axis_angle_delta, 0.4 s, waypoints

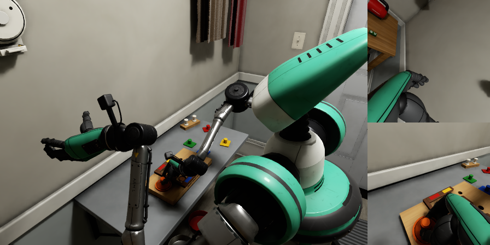R 483 87 68, 40 41 -82, 71 -70 0, 10, tips 15 28 124, 15 62 126, 7 44 63, -10 43 56, -22 42 51. L 493 396 456, 99 -14 -4, -12 -93 35, 96, tips 15 12 123, 21 -106 124, 4 -106 125, -13 -107 122, -28 -104 102. Base. Camera -78 595 771, 57 -65 -50, -76 -65 -1

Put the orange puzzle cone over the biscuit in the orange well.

right position: 0.0 0.0 0.0; gripper: 1.5; thumb: 0.0 -0.4 0.0; index: 0.0 0.4 0.1; middle: 0.0 0.0 0.0; ring: 0.0 0.0 0.0; little: 0.0 0.0 0.0
left position: 0.0 0.0 0.0
base: 0.0 0.0 0.0
